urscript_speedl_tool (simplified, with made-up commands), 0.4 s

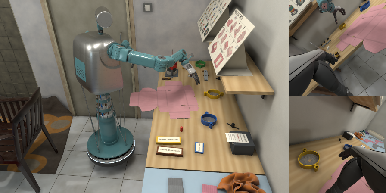R 349 848 1582, 33 94 6, 24 -2 -97, 96, tips 15 -18 119, 22 112 121, 4 112 122. L -95 853 1876, 4 100 0, -99 4 12, 96, tips 15 12 123, 21 -106 124, 4 -106 125. Base. Camera 988, -2 53 85, 100 5 0

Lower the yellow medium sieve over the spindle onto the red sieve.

right: speedl(in_tool([-0.050, 0.214, 0.081, -0.20, -0.01, 0.59]), a=5)
right: rq_move(0)
right: set_thumb([0.000, 0.000, 0.000])
right: set_index([0.000, 0.000, 0.000])
right: set_middle([0.000, 0.000, 0.000])
left: speedl(in_tool([0.000, 0.000, 0.000, 0.00, 0.00, 0.00]), a=5)
left: rq_move(0)
left: set_thumb([0.000, 0.000, 0.000])
left: set_index([0.000, 0.000, 0.000])
left: set_middle([0.000, 0.000, 0.000])
set_base([0.000, 0.000, 0.000])
